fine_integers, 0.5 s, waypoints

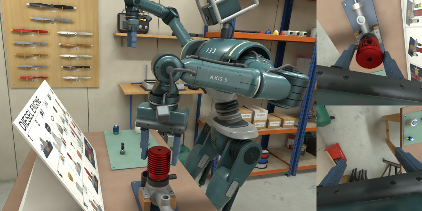R 387 -277 368, 0 0 -100, 0 100 0, 110. L 462 487 138, 1 -2 -100, 85 -53 2, 62. Base. Camera 630 991 403, -29 -92 -26, -96 29 5
38720,-27745,36783,17,31409,1,11000,46163,48746,13801,27259,15061,6,6194,0,0,0

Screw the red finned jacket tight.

38727,-27746,36784,13,31407,1,11000,46201,48735,13817,15305,27200,-347,6194,-4,-5,-1
